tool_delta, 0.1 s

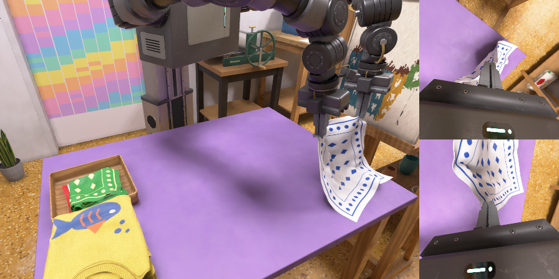R 296 346 610, 19 98 6, 63 -8 -77, 1. L 455 344 718, 5 100 -7, 73 -8 -68, 2. Base. Camera 1335, 0 52 85, 100 0 0

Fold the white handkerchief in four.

R490500465500499497499 L498489466499500500498
